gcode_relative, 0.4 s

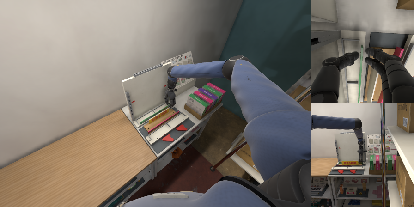R 884 -315 914, -3 3 -100, -90 -43 2, 16, tips 0 -20 176, 15 18 178, -15 18 178. Base. Camera 139 -24 1748, 68 -14 -72, -20 -98 0

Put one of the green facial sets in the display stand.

G91 G1 X-4.1 Y-6.3 Z65.3 A0.0 B-10.7 C-7.4 S34.4
M100 (thumb) 0.0 -13.1 -0.3
M100 (index) 0.0 13.1 -0.1
M100 (middle) 0.0 12.7 -0.1
